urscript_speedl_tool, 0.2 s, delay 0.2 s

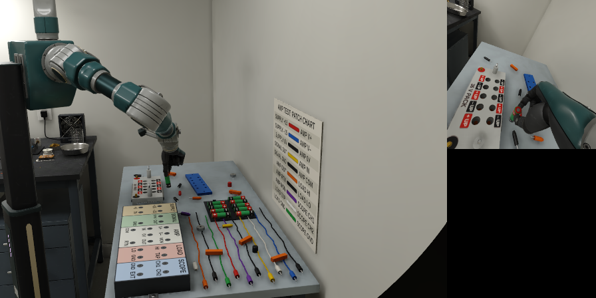R -221 521 1631, -17 98 9, 23 -5 97, 5, tips 15 32 124, 16 61 125, 7 44 65, -10 41 59, -22 41 53. Base. Camera 627, 0 26 97, 100 1 0

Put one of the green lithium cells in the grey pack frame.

speedl(in_tool([0.076, 0.005, 0.039, 0.00, 0.20, 0.18]), a=5)
rq_move(255)
set_thumb([0.000, 0.000, 0.000])
set_index([0.000, 0.000, 0.000])
set_middle([0.000, 0.000, 0.000])
set_ring([0.000, 0.000, 0.000])
set_little([0.000, 0.000, 0.000])
set_base([0.000, 0.000, 0.00])
